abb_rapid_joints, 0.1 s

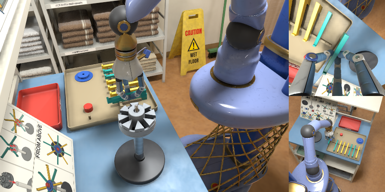R joints -28 22 -33 117 15 45 -104, 456 -2 109, 0 -2 -100, -2 100 -2, 7, tips 0 -18 147, 8 5 145, -4 5 146. Torso joints 501. Base. Camera 574 536 585, -23 -72 -66, -95 32 -2
MoveAbsJ [-28.3,21.8,-32.7,117.1,15.0,45.0,-104.4], vmax, fine, tool0;
g_MoveTo 7.1;
Set_thumb [0.0,-17.9,146.6];
Set_index [8.4,5.2,144.6];
Set_middle [-4.3,5.3,145.9];
Set_torso [501.2];
Set_base [0.0,0.0,0.0];

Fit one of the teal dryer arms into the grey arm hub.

MoveAbsJ [-32.0,21.9,-32.2,108.0,12.1,53.6,-99.4], vmax, fine, tool0;
g_MoveTo 0.0;
Set_thumb [0.0,-7.7,142.1];
Set_index [2.4,0.3,141.1];
Set_middle [2.8,-4.4,140.3];
